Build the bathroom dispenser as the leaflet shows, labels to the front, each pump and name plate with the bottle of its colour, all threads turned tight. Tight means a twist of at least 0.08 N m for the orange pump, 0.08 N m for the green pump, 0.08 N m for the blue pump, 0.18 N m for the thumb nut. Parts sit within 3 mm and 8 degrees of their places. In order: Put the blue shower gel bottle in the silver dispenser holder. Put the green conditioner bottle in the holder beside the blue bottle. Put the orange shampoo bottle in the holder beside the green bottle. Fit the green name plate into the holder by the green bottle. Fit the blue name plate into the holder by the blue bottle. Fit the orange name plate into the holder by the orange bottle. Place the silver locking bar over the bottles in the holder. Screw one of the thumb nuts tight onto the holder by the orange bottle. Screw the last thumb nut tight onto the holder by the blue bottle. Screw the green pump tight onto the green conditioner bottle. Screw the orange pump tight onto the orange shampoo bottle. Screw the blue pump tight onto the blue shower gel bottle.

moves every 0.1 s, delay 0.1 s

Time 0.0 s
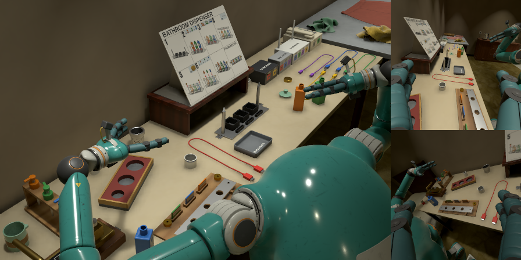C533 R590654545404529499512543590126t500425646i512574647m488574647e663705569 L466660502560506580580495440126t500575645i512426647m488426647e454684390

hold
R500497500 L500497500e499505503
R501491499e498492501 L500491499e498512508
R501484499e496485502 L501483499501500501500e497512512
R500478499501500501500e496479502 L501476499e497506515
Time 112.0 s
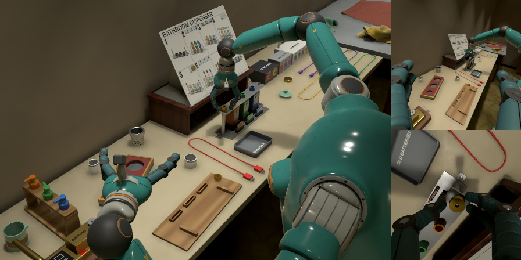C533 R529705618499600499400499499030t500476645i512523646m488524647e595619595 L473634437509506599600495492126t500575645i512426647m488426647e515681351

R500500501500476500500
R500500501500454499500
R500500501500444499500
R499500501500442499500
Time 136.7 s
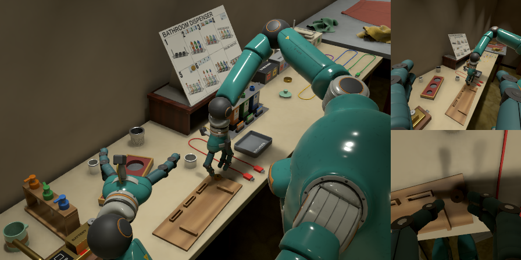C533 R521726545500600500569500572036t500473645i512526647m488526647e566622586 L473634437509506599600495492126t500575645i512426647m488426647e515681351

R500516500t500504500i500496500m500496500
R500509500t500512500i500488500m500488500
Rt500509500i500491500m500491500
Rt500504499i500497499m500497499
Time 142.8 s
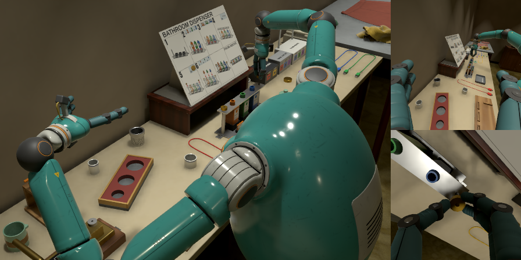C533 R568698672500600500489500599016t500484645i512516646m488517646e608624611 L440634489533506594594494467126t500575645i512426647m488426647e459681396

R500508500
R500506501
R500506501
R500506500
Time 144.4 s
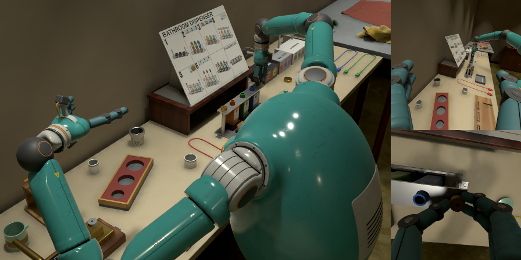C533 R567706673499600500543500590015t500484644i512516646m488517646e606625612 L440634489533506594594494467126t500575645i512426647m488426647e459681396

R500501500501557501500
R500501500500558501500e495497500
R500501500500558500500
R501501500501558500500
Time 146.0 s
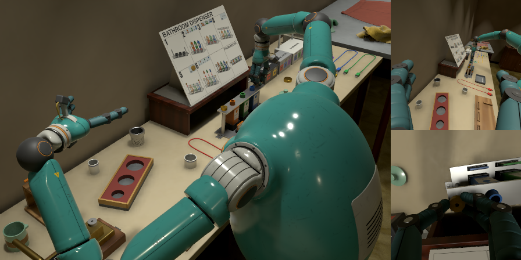C533 R568706673501600500427500432016t500483645i512515646m488516646e605625612 L440634489533506594594495467126t500575645i512426647m488426647e459681396

R501501499500557500500
R500501498501556500500
R500501498501556500500
R500501498501557501500
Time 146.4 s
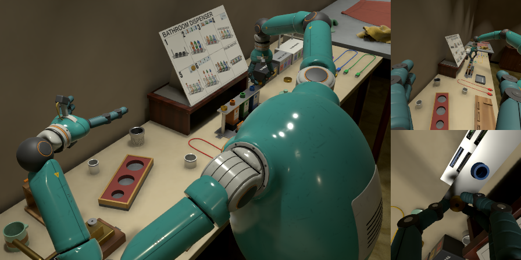C533 R568706673501600499400501510016t500483645i512515646m488516646e605624612 L440634489533506594594494467126t500575645i512426647m488426647e459681396

R500501499501554501500
R500501499500534500500
hold
hold
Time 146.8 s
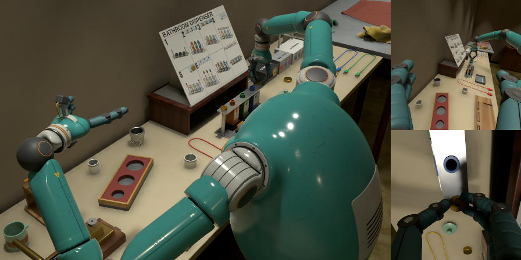C533 R568706673500600499425500566015t500483645i512515646m488517646e605624612 L440634489533506594594494467126t500575645i512426647m488426647e459681396

hold
Rt500504499i500497499m500496499
Rt500499500i500499500m500499500
Rt500498500i500501500m500501500
Rt500497500i500503500m500503500
Rt500497500i500504500m500504500
Rt500496500i500506500m500504500
Rt500496500i500506500m500504500
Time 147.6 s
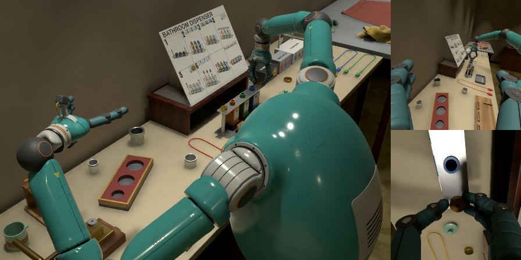C533 R568706672500600499425501566022t500480645i512518646m488520646e605624612 L440634489533506594594494467126t500575645i512426647m488426647e459681396

Ri500504500m500502500
R500500500500487500500
R501500501500464500500
R501500502499448500500
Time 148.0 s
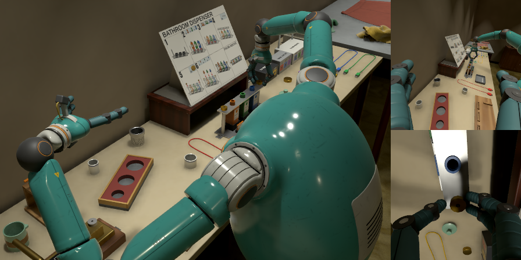C533 R568706672500600499420501560030t500476645i512523646m488523646e605624612 L440633489533506594594495467126t500575645i512426647m488426647e459681396

R500499502499443499500
R500500502500442499500
R500500502499441500500
R499500502499441500500
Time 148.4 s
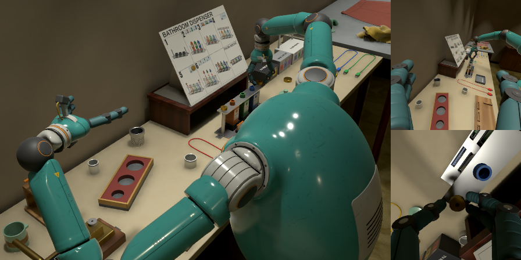C533 R569706673501600499402501482030t500476645i512524646m488523646e606626612 L440633489533506594594495467126t500575645i512426647m488426647e459681396

R499500501500442500500e499500500
R499500501500442499500
R498499501499442499500
R499500500499442499500
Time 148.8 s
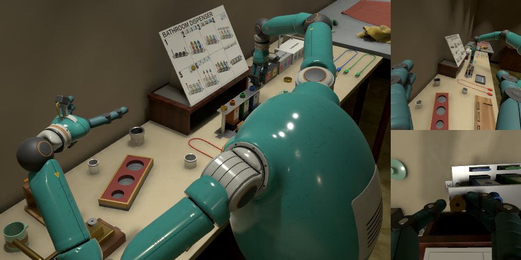C533 R568706674501600500451501413030t500476645i512524646m488523646e606626613 L440634489533506594594494467126t500575645i512426647m488426647e459681396

R499500500499441500500
R499500500499441500500
R498500500499442500500
R498500499499442499500e500500500
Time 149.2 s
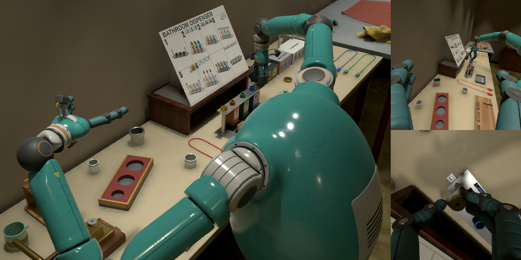C533 R568706674500600500536500407030t500476645i512524646m488523646e606627613 L440633489533506594594495467126t500575645i512426647m488426647e459681396

R499500499499442499500
R499500499499442500500
R500501498499442500500
R500500499499441500500
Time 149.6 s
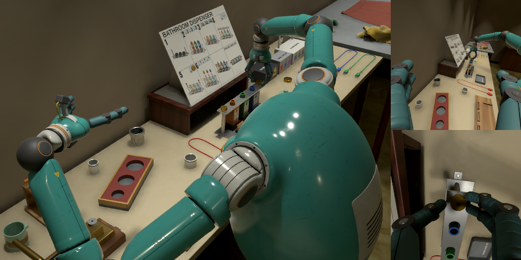C533 R567706673500600500594500467030t500476645i512524646m488523646e607628613 L440634489533506594594494467126t500575645i512426647m488426647e459681396

R501500499499441499500e502498500
R500500499500442499500
R500500499499442500500
R501500499499442499500
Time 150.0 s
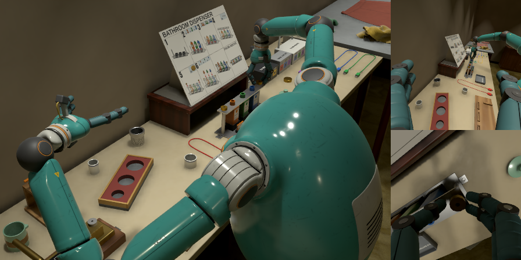C533 R567706673500600500586500552030t500476645i512524646m488523646e608628613 L440633489533506594594495467126t500575645i512426647m488426647e459681396

R501500500499442499500
R501500500499442500500
R501500500499442500500e501498500
R501500500500454499500t500507500i500492500m500492500
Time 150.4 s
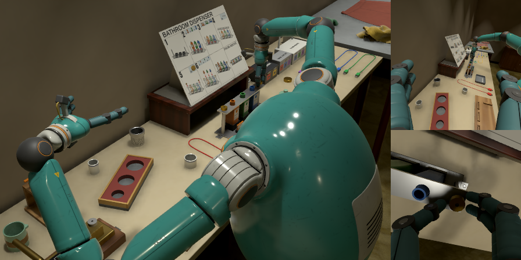C533 R567706673500600500516500599030t500476645i512524646m488523646e608629613 L440634489533506594594494467126t500575645i512426647m488426647e459681396

R500500500500477500500t500501500i500499500m500498500
Rt500510497i500492498m500492498
Rt500504500i500496500m500495500
Rt500502501m500501500
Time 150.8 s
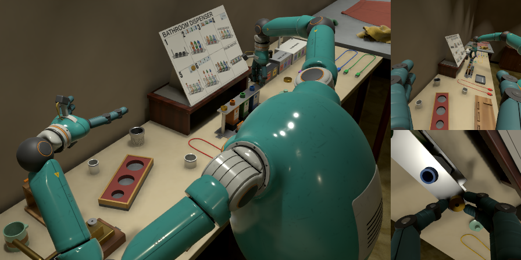C533 R568706673500600500474500597022t500481644i512519646m488519646e609629612 L440634489533506594594494467126t500575645i512426647m488426647e459681396

Rt500496501i500498501
R500500500i500496501
Rt500509497i500494498m500492498
Rt500519493i500488495m500485496
Rt500526488i500482491m500479492
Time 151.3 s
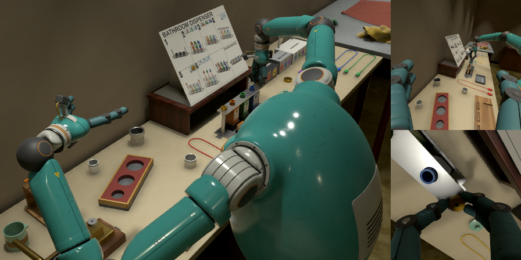C533 R568706673500600500474500597019t500481645i512515647m488519646e609629612 L440634489533506594594494467126t500575645i512426647m488426647e459681396

Rt500519492i500486494m500485495
Rt500516493i500488495m500487495
R500500500500513500500
R500500500500536500500
